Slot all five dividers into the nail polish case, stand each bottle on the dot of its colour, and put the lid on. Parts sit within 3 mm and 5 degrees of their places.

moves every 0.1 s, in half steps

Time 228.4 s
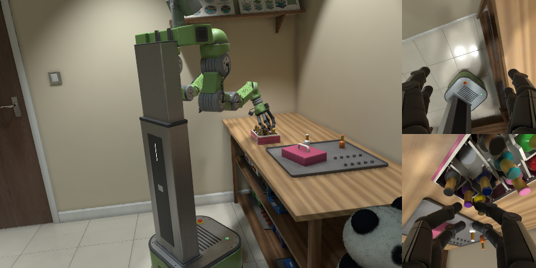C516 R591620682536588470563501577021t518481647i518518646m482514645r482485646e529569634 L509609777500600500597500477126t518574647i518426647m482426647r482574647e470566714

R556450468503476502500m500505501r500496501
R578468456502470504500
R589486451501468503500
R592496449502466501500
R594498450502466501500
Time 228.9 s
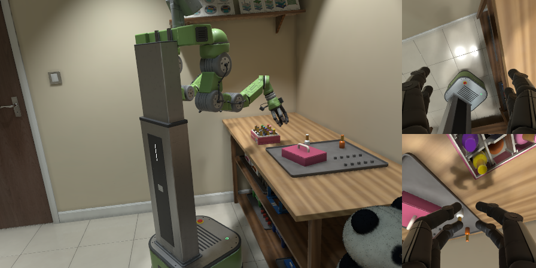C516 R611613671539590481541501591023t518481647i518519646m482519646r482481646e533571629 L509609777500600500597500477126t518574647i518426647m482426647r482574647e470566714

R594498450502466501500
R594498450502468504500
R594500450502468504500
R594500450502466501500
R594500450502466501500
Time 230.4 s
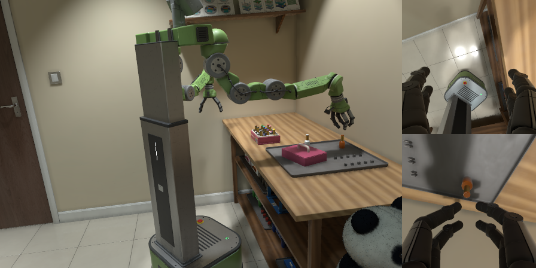C516 R679614637531594513460500592023t518480647i518519646m482519646r482481646e583556619 L509609777500600500597500477126t518574647i518426647m482426647r482574647e470566714

R503498499
hold
hold
hold
hold
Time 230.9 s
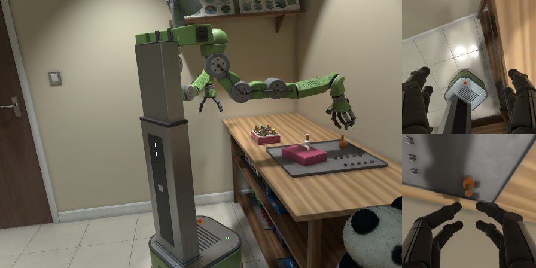C516 R680614637531594513460500592023t518480647i518519646m482519646r482481646e583555619 L509609777500600500597500477126t518574647i518426647m482426647r482574647e470566714

Re499516502
R496498502
hold
hold
hold
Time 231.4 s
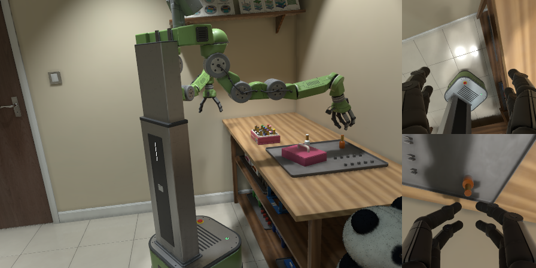C516 R680614637531594513460500592023t518480647i518519646m482519646r482481646e583556619 L509609777500600500597500477126t518574647i518426647m482426647r482574647e470566714

R497510498
R497524498
R497538501
R497540501
R497534501
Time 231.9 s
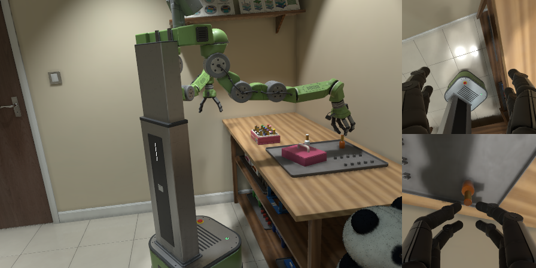C516 R680622637531594513460500592023t518480647i518519646m482519646r482481646e583559619 L509609777500600500597500477126t518574647i518426647m482426647r482574647e470566714

R498522499
R498510499
hold
R496498499
hold
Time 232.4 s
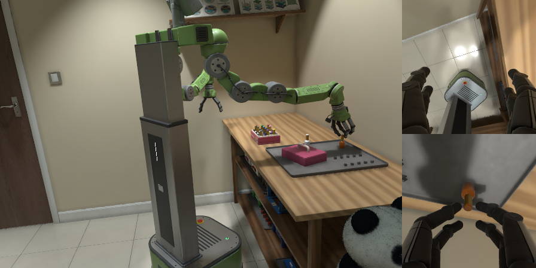C516 R680625637531594513460500592023t518480647i518519646m482519646r482481646e583560619 L509609777500600500597500477126t518574647i518426647m482426647r482574647e470566714

hold
R498498499t500503500i500498500m500498500r500502500
R497500498500498500500t500505500i500495500m500496500r500505500
R497502498
Rt500505500i500495500m500496500r500505500
Rt500505500i500495500m500496500r500505500
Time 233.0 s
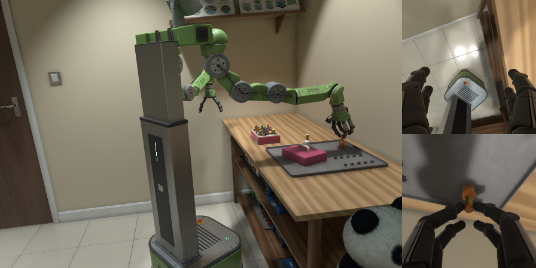C516 R680625637531594514459500591013t518486647i518515647m482515646r482486646e583560619 L509609777500600500597500477126t518574647i518426647m482426647r482574647e470566714

Rt501500500i500499500m500496500
Rt500502499i500497499m500498499r500502499
Rt500506497i500490496m500493497r500507497
Rt500511495i500485493m500488494r500512494
Rt500512495i500483492m500487494r500513494
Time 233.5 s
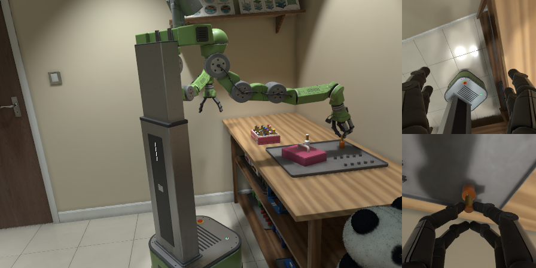C516 R680626637531594514459500591010t518487646i518513646m482507643r482494644e583560619 L509609777500600500597500477126t518574647i518426647m482426647r482574647e470566714

Rt500512495
Ri500484493
hold
R497496501
R497478501
R497456501
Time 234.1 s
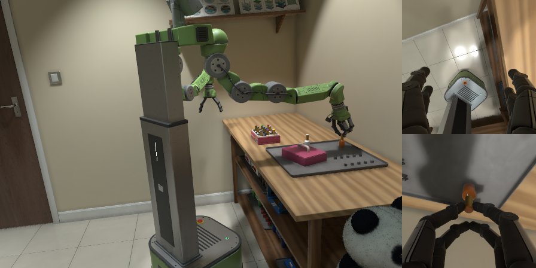C516 R680623637531594514459500591009t519488646i518513646m482507643r482495643e583560619 L509609777500600500597500477126t518574647i518426647m482426647r482574647e470566714

R497428501
R494408501e500476500
R473412515500498500500
R448430535502496501500
R428460553502494501500
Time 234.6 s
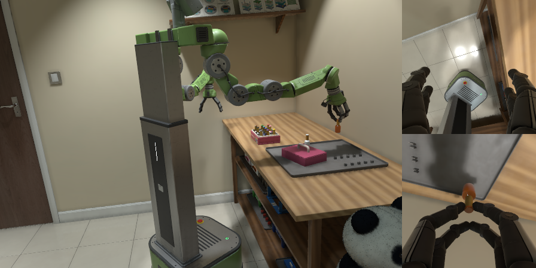C516 R673603641532594515458500591009t518488646i518513646m482507643r482495643e579557620 L509609777500600500597500477126t518574647i518426647m482426647r482574647e470566714

R417482562500494500500
R409496567499494502500
R409498567501494503500
R410500565501494503500
R410502565502494501500
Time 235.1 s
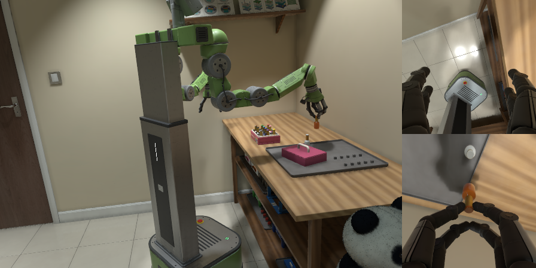C516 R650602659531594516453500588009t519488646i518513646m482507643r482495643e562565625 L509609777500600500597500477126t518574647i518426647m482426647r482574647e470566714

R410502565502494501500
R410502565499492502500
R409500567499492502500
R410500565501494503500
R410502565501494503500
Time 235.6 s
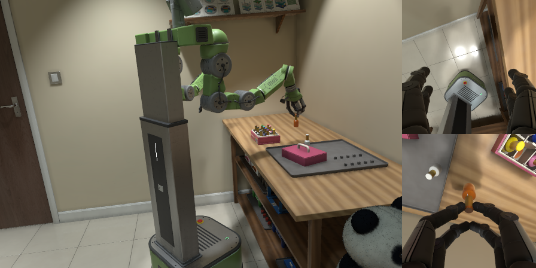C516 R628602676530594518449500586009t518488646i518513646m482507643r482495643e547569628 L509609777500600500597500477126t518574647i518426647m482426647r482574647e470566714

R410502565501494503500
R410502565502494501500
R413502562502494501500
R418510558499494502500
R428518553499494502500
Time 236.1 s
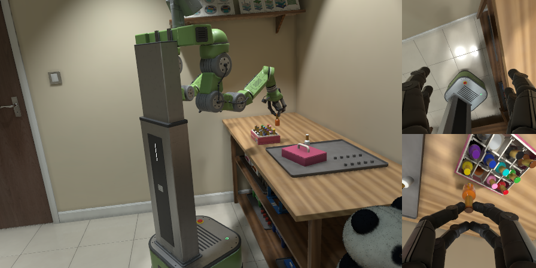C516 R605604692529594519444501583009t519488646i518513646m482507643r482495643e536570630 L509609777500600500597500477126t518574647i518426647m482426647r482574647e470566714

R452524535502494501500
R473526518
R489518505
hold
hold
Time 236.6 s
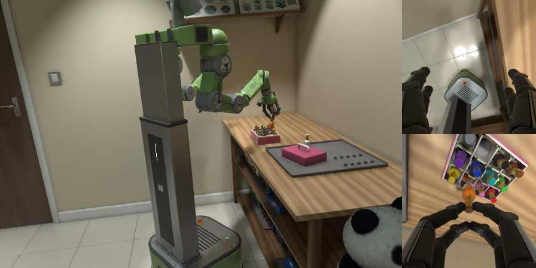C516 R600608697528594520442500582009t518488646i518513646m482507643r482495643e533572630 L509609777500600500597500477126t518574647i518426647m482426647r482574647e470566714

hold
Ri501484493
Ri501484493
R501498496i501484493
Ri501484493
Ri501484493
Ri501484493
Ri501484493
R497502498i501484493
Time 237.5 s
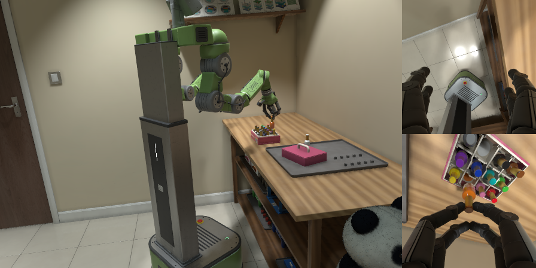C516 R601608696528594520442500582009t519488646i518513646m482507643r482495643e533572630 L509609777500600500597500477126t518574647i518426647m482426647r482574647e470566714

R497518498498500499500i502484493
R497538498497500501500i502484493
R497554498i502484493
R498562496i502484493
R499556497i502484493
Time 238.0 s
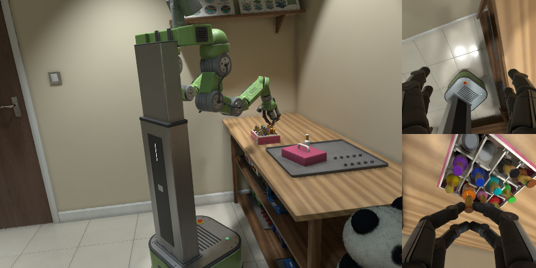C516 R600619696528594519442501582009t518488646i518513646m482507643r482495643e532576629 L509609777500600500597500477126t518574647i518426647m482426647r482574647e470566714

R499544497i502484493
R498524499i502484493
Ri502484493
Ri502484493
Ri502484493
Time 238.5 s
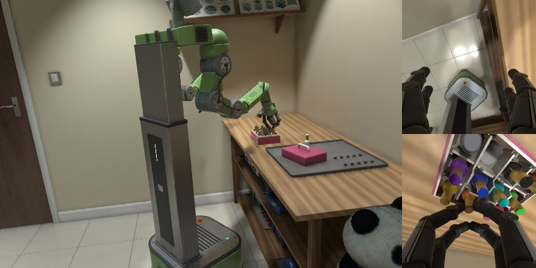C516 R600625696528594519443501582009t518488646i518513646m482507643r482495643e531578628 L509609777500600500597500477126t518574647i518426647m482426647r482574647e470566714

Rt500509496i502487495m500493497r500507497
Rt500504499i501495498m500497499r500503499
Rt500499500i500501500m500501500r500499500
R499498497t500499500i500501500m500501500r500499500
Rt500498500i500502500m500502500r500498500
Rt500498500i500502500m500502500r500498500
Rt500498500m500502500r500498500
R498496499
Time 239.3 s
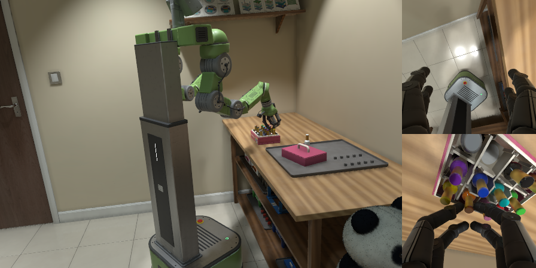C516 R600625696528594519442501582016t518484646i518516646m482509644r482492644e531578628 L509609777500600500597500477126t518574647i518426647m482426647r482574647e470566714

R498478499t500497500i500503500m500506501r500493501
R502458497499500497500m500507502r500491502
R520448475502498497500m500507502r500491502
R542450449503494495500t500499500m500505502
R559468427503492495500t500499500
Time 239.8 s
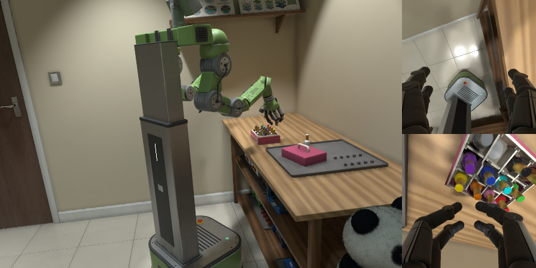C516 R604615691530593520441501581021t518481646i518519646m482517646r482483646e532576626 L509609777500600500597500477126t518574647i518426647m482426647r482574647e470566714

R568486418504492493500m500502501r500498501
R571498413506492494500
R571500413504492493500
R571498413504492493500m500501500
R570498414504494493500
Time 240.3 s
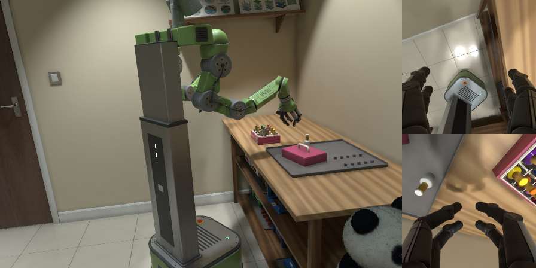C516 R623614669532591527435500576022t518481646i518519646m482519647r482481647e535578620 L509609777500600500597500477126t518574647i518426647m482426647r482574647e470566714

R567500419504494493500
R560498425503494495500
R546500442502496497500
R530498462502498497500
R513498480
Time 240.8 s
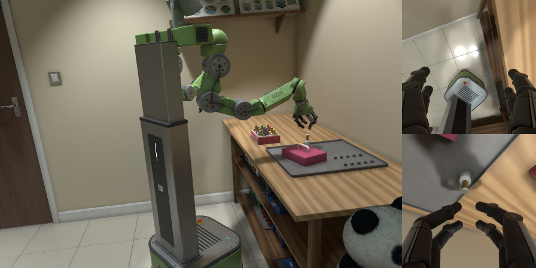C516 R637614652534588532431500572022t518481646i518519646m482519647r482481647e543577616 L509609777500600500597500477126t518574647i518426647m482426647r482574647e470566714

hold
hold
hold
hold
R498500499
hold
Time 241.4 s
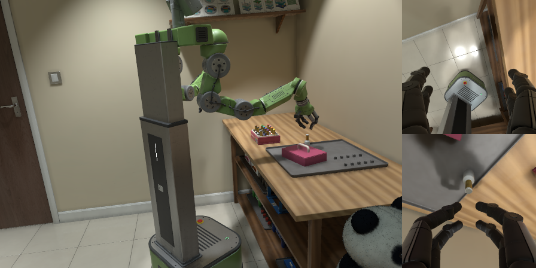C516 R638614651534588532431500573022t518481646i518519646m482519647r482481647e543578616 L509609777500600500597500477126t518574647i518426647m482426647r482574647e470566714

R497500501
hold
hold
hold
R498512499
R499526497
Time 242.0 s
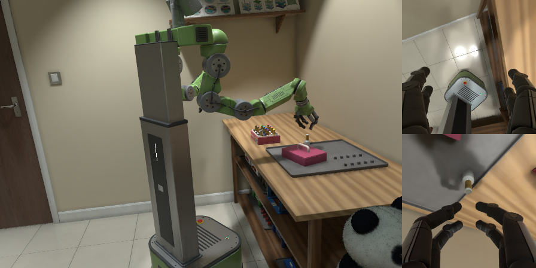C516 R638615652534588532431500573022t518481646i518519646m482519647r482481647e543578616 L509609777500600500597500477126t518574647i518426647m482426647r482574647e470566714

R497536498
R497538498
R497536498500498500500
R499524497
R498512499
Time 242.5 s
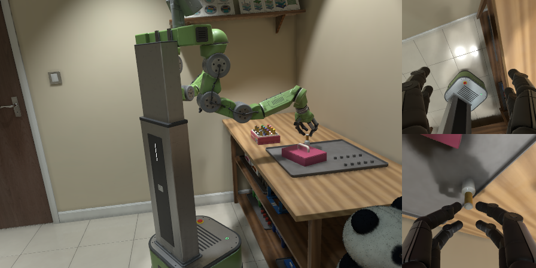C516 R637624651534588532431500572022t518481646i518519646m482519647r482481647e542581616 L509609777500600500597500477126t518574647i518426647m482426647r482574647e470566714

hold
hold
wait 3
R500498500
hold
hold
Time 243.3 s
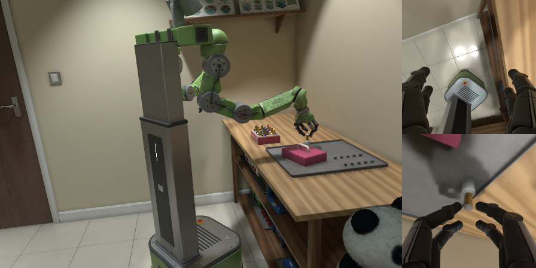C516 R637624652534588532431500572022t518481646i518519646m482519647r482481647e542581616 L509609777500600500597500477126t518574647i518426647m482426647r482574647e470566714

R498498499
hold
Rt500502500i500498500m500497500r500503500
Rt500505500i500496500m500495500r500505500
R497500498502502501500r500505500
R497502498t500505500i500496500m500495500r500505500
R498502499t500505500i500496500m500495500r500505500
Ri500496500
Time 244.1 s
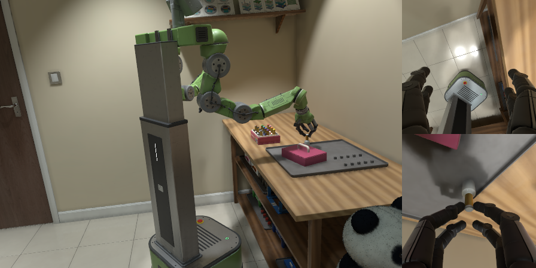C516 R637625651534588533431499573012t518487647i518515647m482512647r482488647e541581616 L509609777500600500597500477126t518574647i518426647m482426647r482574647e470566714

R498500499t500502499i500496499m500497499r500504499
Rt500506497i500490496m500492496r500509496
Rt500510495i500484493m500487493r500514493
Rm500488494
Rt500511495i500483493m500489495r500510495
R498488499m500490496
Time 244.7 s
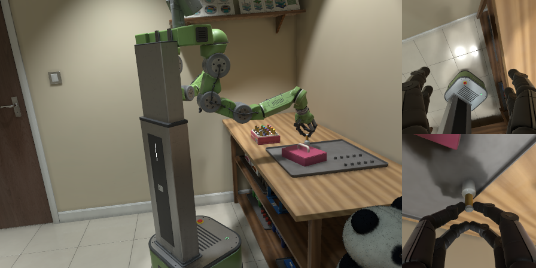C516 R637625651534588533431499573010t518488646i518513646m482506644r482495644e541581616 L509609777500600500597500477126t518574647i518426647m482426647r482574647e470566714

R498470499
R498442499
R498418499
R487410508
R467420524500498500500
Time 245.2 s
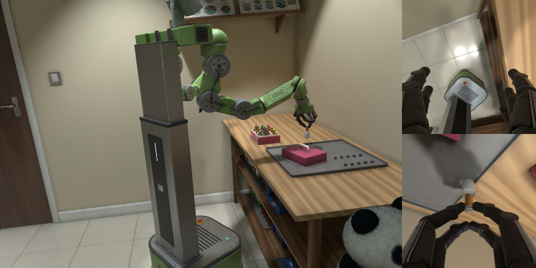C516 R636609652534588533431500573009t518488646i518513646m482506644r482495644e543576616 L509609777500600500597500477126t518574647i518426647m482426647r482574647e470566714

R444444540500496500500
R425472553500494500500
R417490562
R414498563500494500500
R415500561
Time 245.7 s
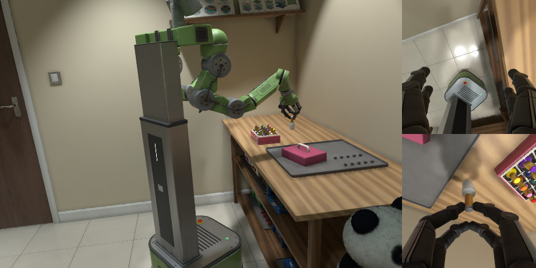C516 R618602666534588534429501570009t518488646i518513646m482506644r482495644e531575617 L509609777500600500597500477126t518574647i518426647m482426647r482574647e470566714

R415500561501494503500
R416502559501494503500
R418500561502494501500
R415500561
R415500561502496501500
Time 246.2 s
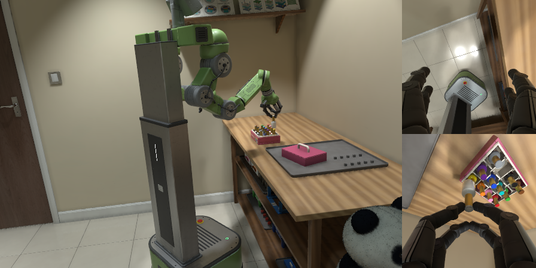C516 R596602683532588535426500567009t518488646i518513646m482506644r482495644e521576615 L509609777500600500597500477126t518574647i518426647m482426647r482574647e470566714

R420506557500494500500
R429514551499494502500
R447522539501496503500
R469526520
R486522507502498501500
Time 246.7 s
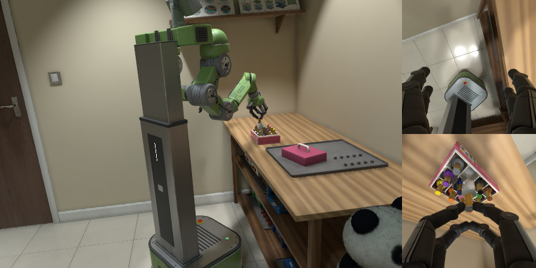C516 R580606695530588536424500565009t518488646i518513646m482506644r482495644e518577614 L509609777500600500597500477126t518574647i518426647m482426647r482574647e470566714

hold
hold
hold
hold
hold
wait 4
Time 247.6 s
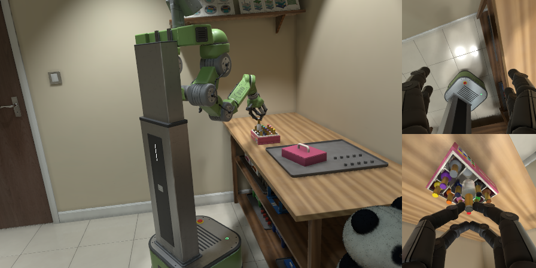C516 R580608695530588536423500564009t518488646i518513646m482506644r482495644e518578614 L509609777500600500597500477126t518574647i518426647m482426647r482574647e470566714

R501520498
R501542498497500501500
R500556500
R500560500
R499554497
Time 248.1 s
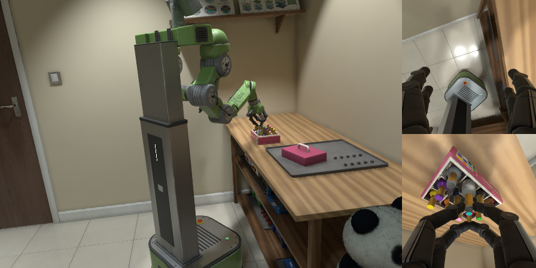C516 R580618695529589535423500564009t518488646i518513646m482506644r482495644e517581613 L509609777500600500597500477126t518574647i518426647m482426647r482574647e470566714

R499542497
R498522499
R498506499
hold
hold
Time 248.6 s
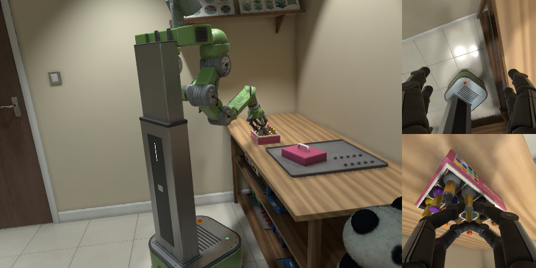C516 R580624695530589535423500564009t518488646i518513646m482506644r482495644e516583612 L509609777500600500597500477126t518574647i518426647m482426647r482574647e470566714

R499504497t500508497i500487495m500492497r500508497
Rt500503499i500496499m500497499r500503499
Rt500499500i500501500m500501500r500499500
Rt500499500m500501500
Rt500498500i500502500m500502500r500498500
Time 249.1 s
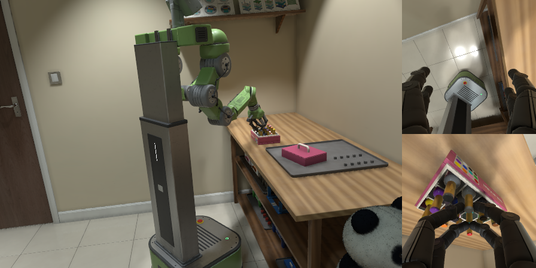C516 R580624695530589535423500564013t518486646i518515646m482508644r482493644e516583612 L509609777500600500597500477126t518574647i518426647m482426647r482574647e470566714

Rt500498500i500502500m500502500r500498500
R498500499t500497500i500503500m500502500r500498500
R498496499t500498500i500502500
R498476499t500497500i500503500m500507501r500492501
R502454494500498500500i500502500m500508501r500491501
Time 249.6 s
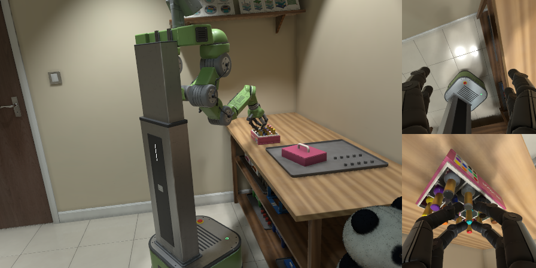C516 R580621695530589535423500564020t518482646i518518646m482512645r482488645e516582612 L509609777500600500597500477126t518574647i518426647m482426647r482574647e470566714

R521446473495486504500t500498500m500508502r500492502
R542452449490476508500r500495501
R557468430486470510500m500503501r500497501
R564486420484468509500
R566496417486466507500
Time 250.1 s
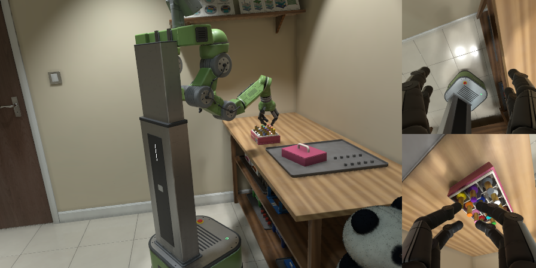C516 R593613679515594532410500544022t518481646i518519646m482519646r482481646e522577616 L509609777500600500597500477126t518574647i518426647m482426647r482574647e470566714

R564498416484466506500
R563498417484468506500
R562498419482468505500
R560498415482468502500
R555498412483468500500
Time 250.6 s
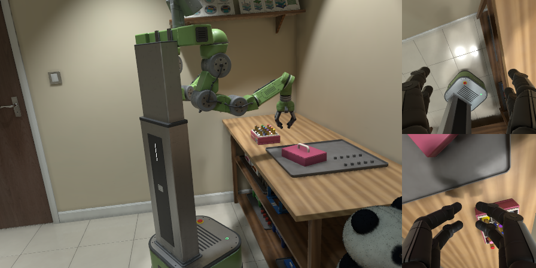C516 R609613657502598520401499515022t518481646i518519646m482519646r482481646e536573619 L509609777500600500597500477126t518574647i518426647m482426647r482574647e470566714

R543498408483470500500
R530500402481468499500
R518500399481468499500
R511498399482468498500
R506498398483468496500
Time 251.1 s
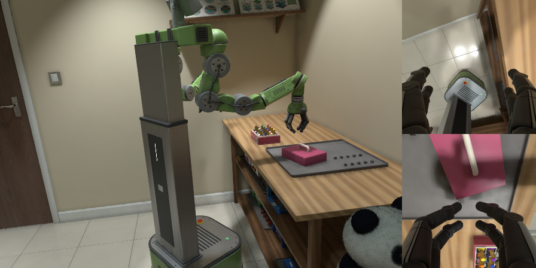C516 R615613630499600506401500485022t518481646i518519646m482519646r482481646e543571615 L509609777500600500597500477126t518574647i518426647m482426647r482574647e470566714

R505500400482468495500
R503504406483470496500
R504506416485474497500e495512487
R501510438488480497500
R499512463491486496500
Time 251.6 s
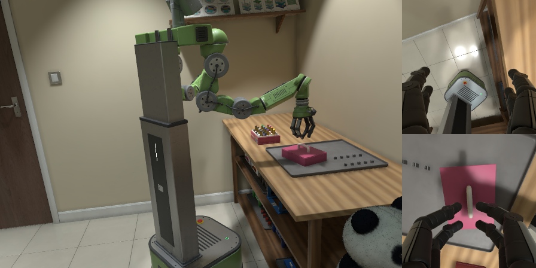C516 R616615609502600494407499462022t518481646i518519646m482519646r482481646e542575611 L509609777500600500597500477126t518574647i518426647m482426647r482574647e470566714

R498510484
hold
hold
R498498499
R498502499
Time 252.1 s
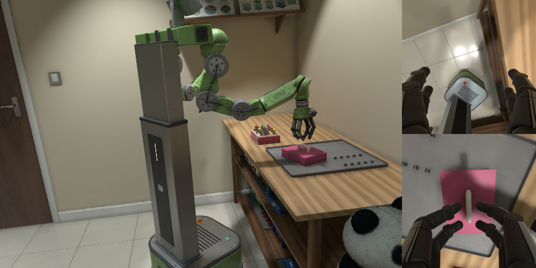C516 R617616608503600492408500461022t518481646i518519646m482519646r482481646e541576611 L509609777500600500597500477126t518574647i518426647m482426647r482574647e470566714

R497518501
R497536501
R497542501
R500536500499498497500
R500520500
